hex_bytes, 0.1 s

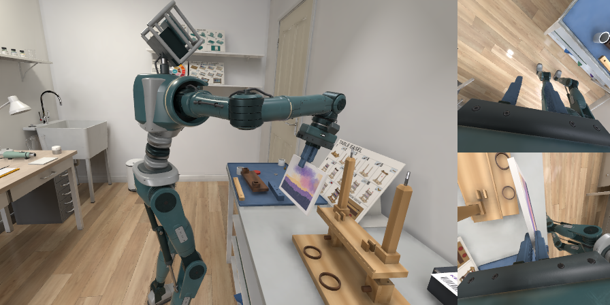R 252 232 698, -32 95 -7, -92 -33 -21, 7. L -198 217 1461, -1 100 -1, 53 0 -85, 46. Base. Camera 514, 1 28 96, 100 -3 0

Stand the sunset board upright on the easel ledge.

800800800800800800FFB8008008008008008009547A47487B5
